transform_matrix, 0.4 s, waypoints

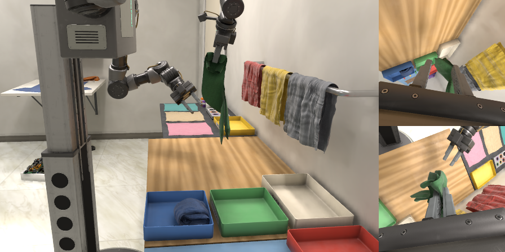R 448 29 455, -19 47 -86, 14 88 45, 6. L 380 201 230, 58 -58 -57, 77 15 62, 41. Base. Camera 362 -1164 537, -1 96 -28, 100 1 1
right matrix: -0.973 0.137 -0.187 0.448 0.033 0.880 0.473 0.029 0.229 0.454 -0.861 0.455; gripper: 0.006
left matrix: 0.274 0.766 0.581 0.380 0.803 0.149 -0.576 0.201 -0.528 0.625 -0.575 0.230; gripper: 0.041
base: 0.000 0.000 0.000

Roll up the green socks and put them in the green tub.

right matrix: -0.983 -0.095 -0.159 0.452 -0.156 0.889 0.430 0.033 0.100 0.447 -0.889 0.455; gripper: 0.004
left matrix: 0.275 0.766 0.581 0.380 0.803 0.149 -0.577 0.201 -0.529 0.625 -0.575 0.230
